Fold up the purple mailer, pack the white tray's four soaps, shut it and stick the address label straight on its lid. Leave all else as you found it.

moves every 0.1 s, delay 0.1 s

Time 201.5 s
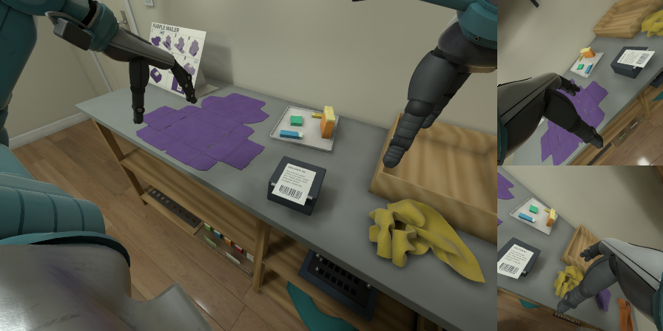C543 R551537303500600500568500573096t515488623i521606624m504606625e585500234 L461549344500600500432500427096t515512623i521394624m504394625e393548310 E543543

hold
B500502500
B499508501
B499515503
B498523504
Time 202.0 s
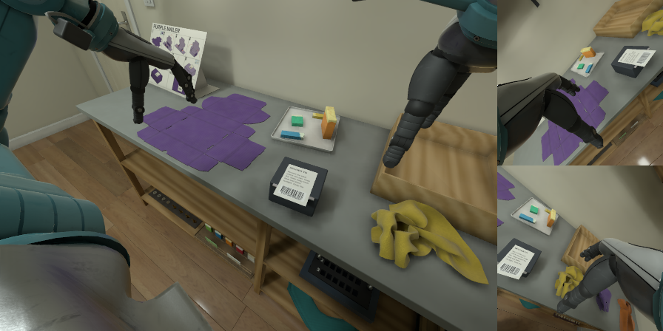C543 R551537303500600500568500573096t515488623i521606624m504606625e586500233 L461549344500600500432500427096t515512623i521394624m504394625e393548310 E543543

B498531505
B497538505
B496544507
B495549508
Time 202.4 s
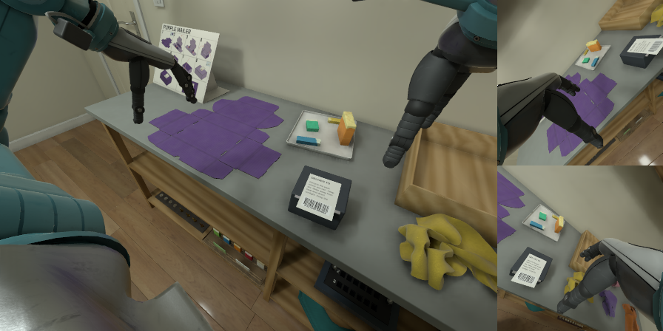C543 R551537303500600500568500573096t515488623i521606624m504606625e587500232 L461549344500600500432500427096t515512623i521394624m504394625e394548309 E543543

B495554508
B495559509
B495563510
B495566510
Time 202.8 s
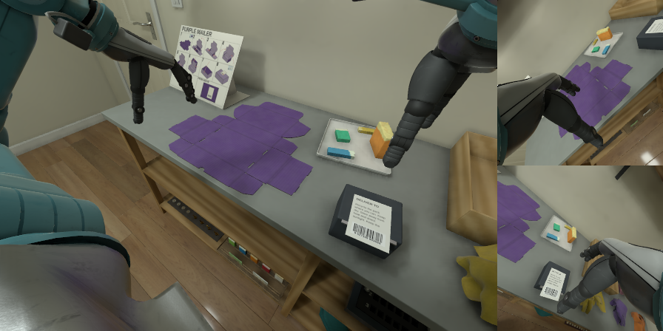C543 R551537303500600500568500573096t515488623i521606624m504606625e588500231 L461549344500600500432500427096t515512623i521394624m504394625e395548308 E543543

B494569511
B494570511
B494570511
B494570511
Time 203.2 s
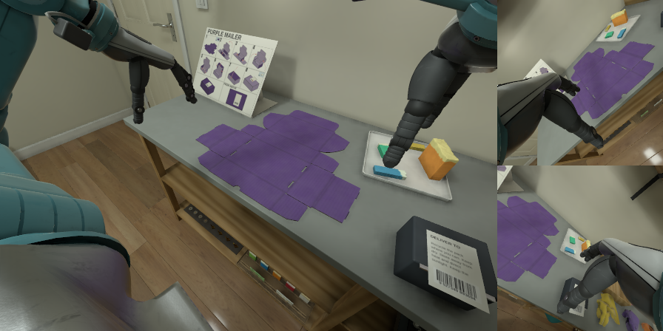C543 R551537303500600500568500573096t515488623i521606624m504606625e589500231 L461549344500600500432500427096t515512623i521394624m504394625e396548308 E543543

B493569511
B494567510
B494564510
B495560510
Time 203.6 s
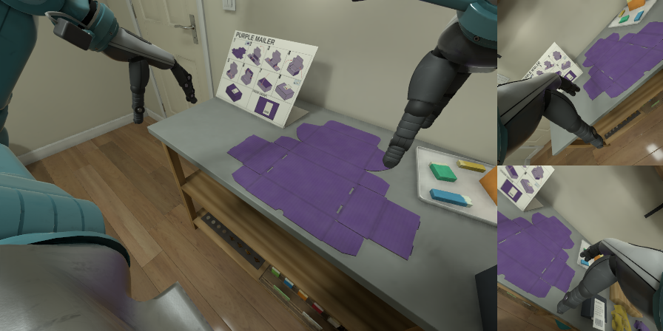C543 R551537303500600500568500573096t515488623i521606624m504606625e588500231 L461549344500600500432500427096t515512623i521394624m504394625e396548308 E543543

B495556509
B496551508
B496546507
B497540506
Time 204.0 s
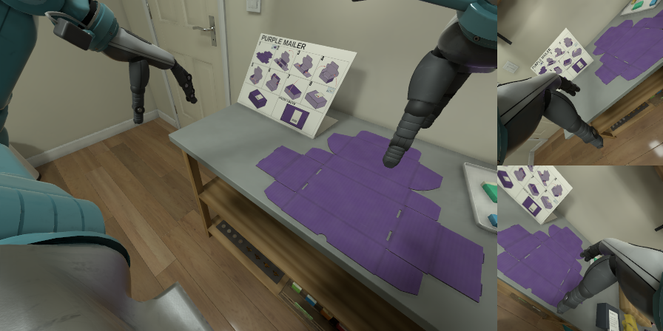C543 R551537303500600500568500573096t515488623i521606624m504606625e587500231 L461549344500600500432500427096t515512623i521394624m504394625e395548309 E543543

B497533505
B498525504
B499518503
B499511502
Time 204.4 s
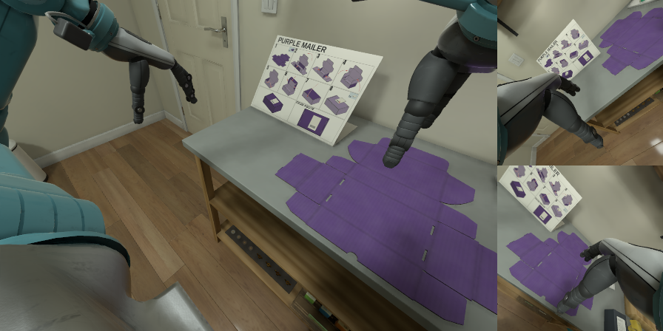C543 R551537303500600500568500573096t515488623i521606624m504606625e586500233 L461549344500600500432500427096t515512623i521394624m504394625e394548310 E543543

hold
hold
hold
hold
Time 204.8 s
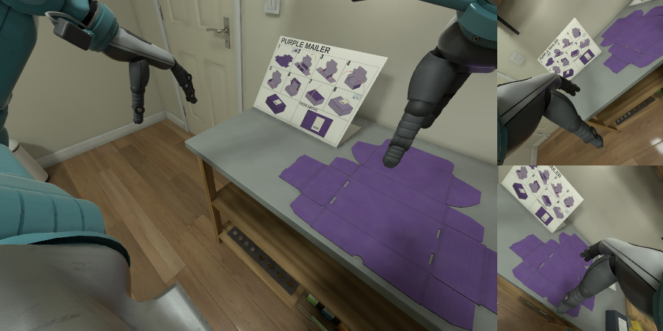C543 R551537303500600500568500573096t515488623i521606624m504606625e585500234 L461549344500600500432500427096t515512623i521394624m504394625e392548310 E543543

hold
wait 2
E496501
E477503
E446507
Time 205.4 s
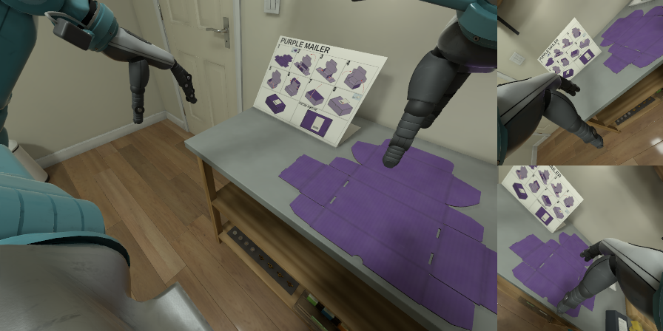C543 R550537303500600500568500573096t515488623i521606624m504606625e585500234 L461549344500600500432500427096t515512623i521394624m504394625e392548310 E543543

E412511
E387514
E379516
E388515
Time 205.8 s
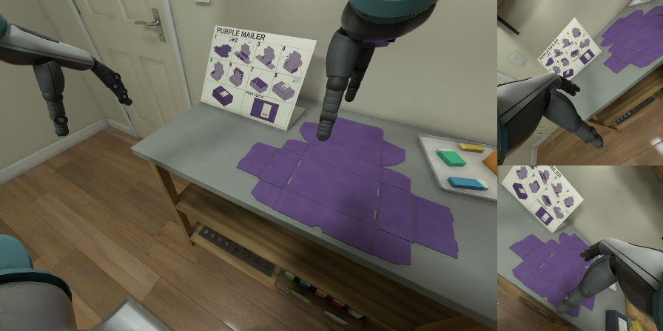C545 R526536315500600500542500591096t515488623i521606624m504606625e580500260 L427548326500600500458500409096t515512623i521394624m504394625e373548273 E525545

E415511
E450506
hold
hold
